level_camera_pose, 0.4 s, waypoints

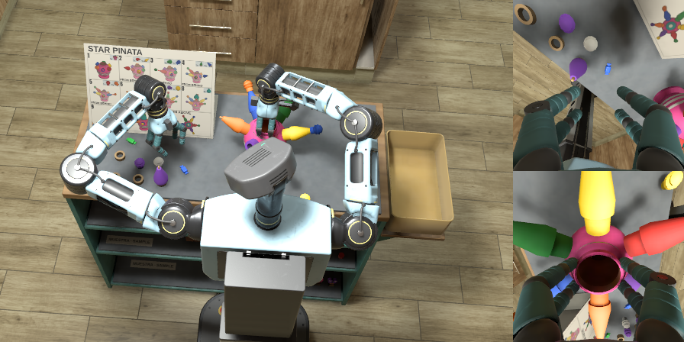R 93 1534 1119, 0 100 0, -15 0 -99, 54, tips 19 -35 131, 19 36 131, -19 35 131, -19 -35 131. L -204 1528 1031, 18 97 -17, 73 -1 69, 49, tips 19 33 131, 19 -32 131, -19 -32 131, -19 33 131. Base. Camera 2566, 3 85 52, 100 -4 0
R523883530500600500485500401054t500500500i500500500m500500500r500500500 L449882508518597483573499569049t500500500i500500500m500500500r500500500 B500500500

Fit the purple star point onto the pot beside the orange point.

R523885530500600500485500401040t500512498i500481497m500481497r500518497 L441888499501600498584500554049t500501500m500499500
